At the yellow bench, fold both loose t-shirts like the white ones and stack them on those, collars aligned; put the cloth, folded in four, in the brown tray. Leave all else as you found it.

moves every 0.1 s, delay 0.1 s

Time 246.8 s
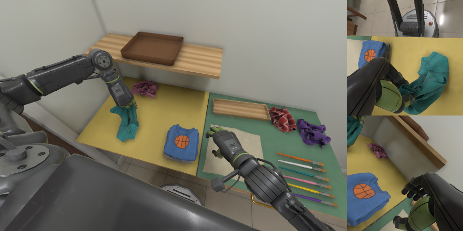C555 R538623299490593535475463590048t515515624i521578626m504578625r487579622l472581610e605612213 L442621350489591540452460578002t517471624i519454624m504454625r487453622l472410609e388564299 E520555

L504510511503500498500
L504510511503500498500
L504510512502500498500
L504511512502500498500
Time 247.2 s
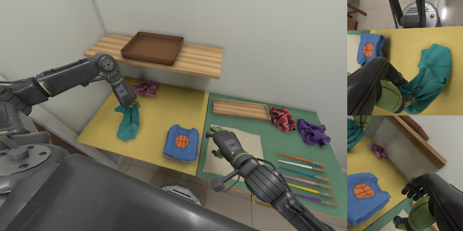C555 R538623299490593535475463590048t515515624i521578626m504578625r487579622l472581610e605612213 L444626356492590543450459576002t517471624i519454624m504454625r487453622l472410609e390567301 E520555

L504512512503500498500
L504512512503500497500
L504512512502500496500
L504512512503500496500
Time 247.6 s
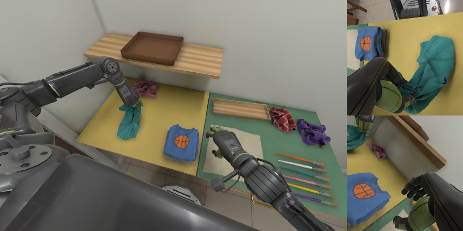C555 R538623299490593535475463590048t515515624i521578626m504578625r487579622l472581610e605612213 L446632362495589546448458575002t517471624i519454624m504454625r487453622l472410609e392570303 E520555

L504512512503500496500
L504511512503500496500
L504512512503500496500
L503512513502500496500
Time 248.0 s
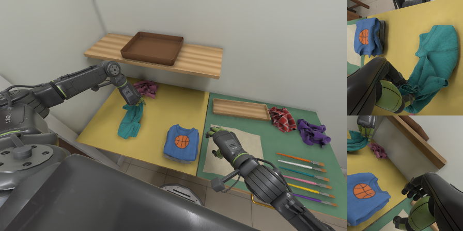C555 R538623299490593535475463590048t515515624i521578626m504578625r487579622l472581610e605612213 L448638368501587549446459574002t517471624i519454624m504454625r487453622l472410609e395574305 E520555

L504512513502500496500
L504512512503500496500
L504513512503500496500
L503511511503500497500
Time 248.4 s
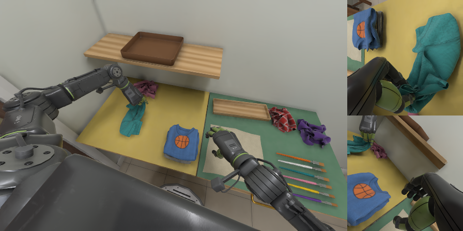C555 R538623299490593535475463590048t515515624i521578626m504578625r487579622l472581610e605612213 L449644374507585552443461572002t517471624i519454624m504454625r487453622l472410609e398578306 E520555

L503506506
Le502498503
hold
hold
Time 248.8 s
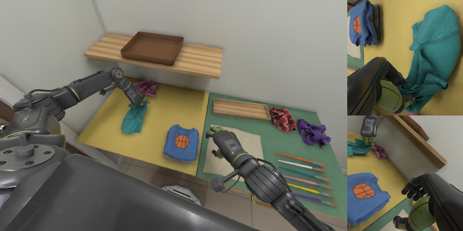C555 R538623298490593535475463590048t515515624i521578626m504578625r487579622l472581610e605612213 L450648378509584554442461571002t517471624i519454624m504454625r487453622l472410609e401579308 E520555

L500499499500500499500
hold
hold
hold
